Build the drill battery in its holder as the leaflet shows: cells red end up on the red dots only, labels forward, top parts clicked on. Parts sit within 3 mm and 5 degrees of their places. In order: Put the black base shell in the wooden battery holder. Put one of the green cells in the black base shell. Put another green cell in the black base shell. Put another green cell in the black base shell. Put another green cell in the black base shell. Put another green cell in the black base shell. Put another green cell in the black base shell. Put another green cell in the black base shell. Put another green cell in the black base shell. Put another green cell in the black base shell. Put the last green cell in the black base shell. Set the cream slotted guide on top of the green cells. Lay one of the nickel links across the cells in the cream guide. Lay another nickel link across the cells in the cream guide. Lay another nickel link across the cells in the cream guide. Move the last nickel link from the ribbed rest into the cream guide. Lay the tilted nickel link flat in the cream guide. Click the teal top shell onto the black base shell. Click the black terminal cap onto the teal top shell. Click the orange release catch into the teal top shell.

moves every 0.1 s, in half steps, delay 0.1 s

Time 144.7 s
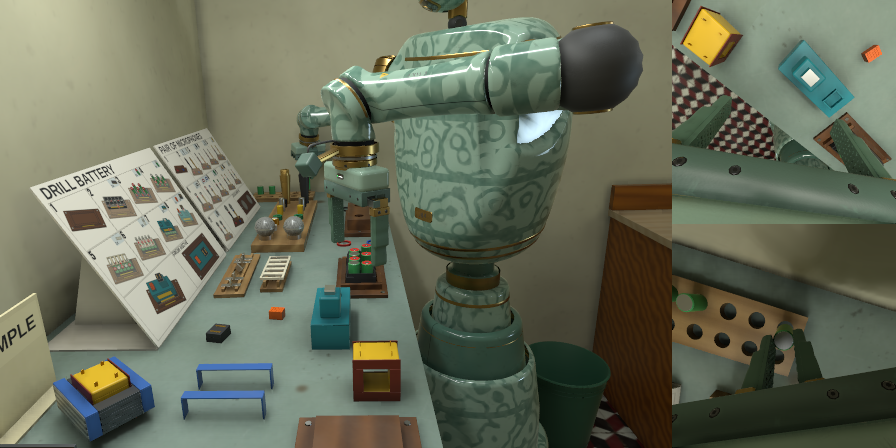C517 R469583668489597522589500546021e546524641 L505564419500600500452500588110e569502385

R461430493500486496500e463464513
R433460486499478493500e433476510
R412488472500470491500e411482506
R407498463502464490500e405488499
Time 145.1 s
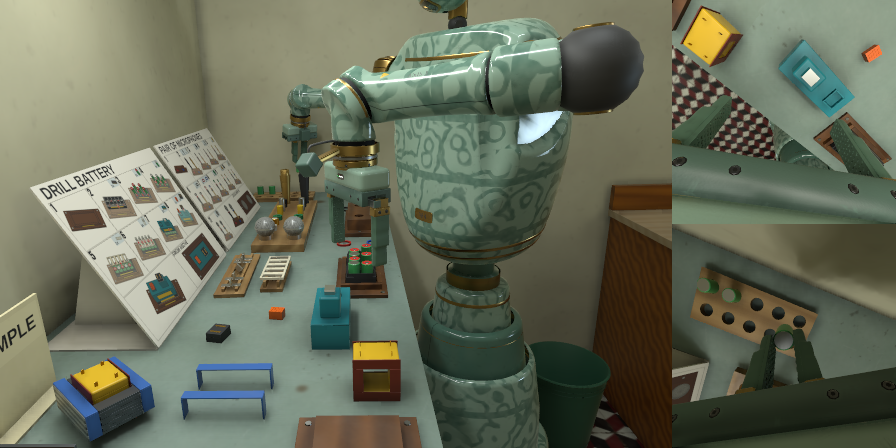C517 R461569666490597520583497556021e538517643 L506564419500600500452500588110e569502385

R414498457502464490500
R432496448500466491500
R449496438499464493500
R470496428499464493500e466496493
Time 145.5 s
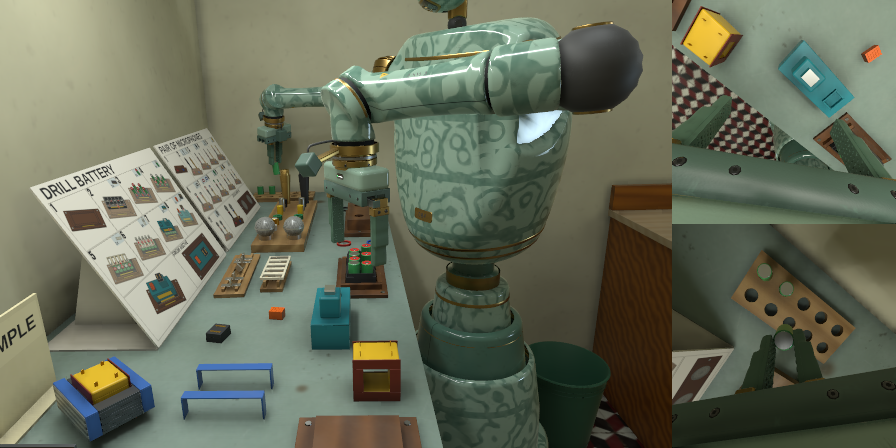C517 R442568656493598518565491576021e518513642 L505564419500600499452500588110e569501385

R485494420498464490500
R496492410498464490500
R507494401498464490500
R517494398497466492500e488496497
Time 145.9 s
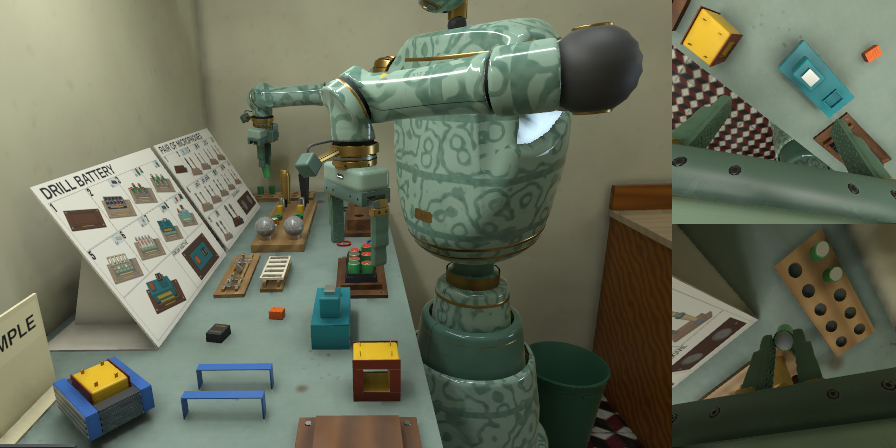C517 R438567639494599516540488591021e512511641 L505564419500600499452500588110e569502385

R525492397497466492500e488498497
R531492397495464491500e485496495
R533494398495464491500e480490495
R531494397497464492500e471490491
